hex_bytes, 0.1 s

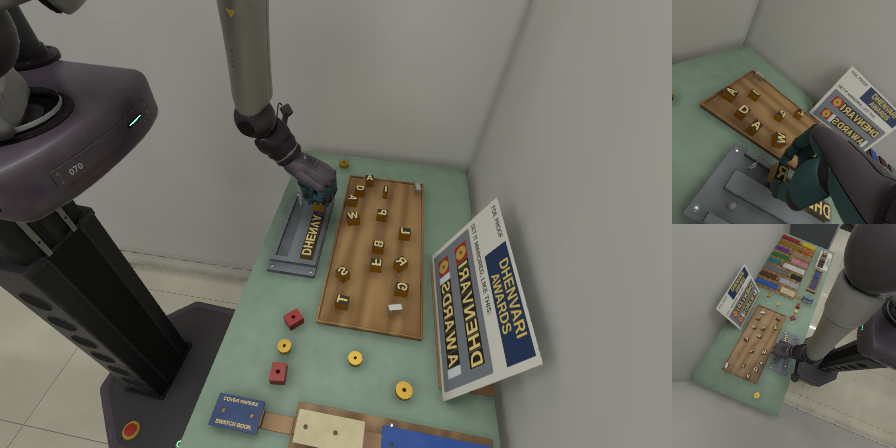R -32 543 577, 0 100 0, 98 0 -18, 11, tips 15 27 124, 16 63 125, 6 45 64, -10 42 58, -22 41 52. Base. Camera 610, 1 73 68, 100 -1 0

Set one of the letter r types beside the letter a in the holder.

7F68018287F67D781DFFF800800800800800800800800800800800800800800800800800800
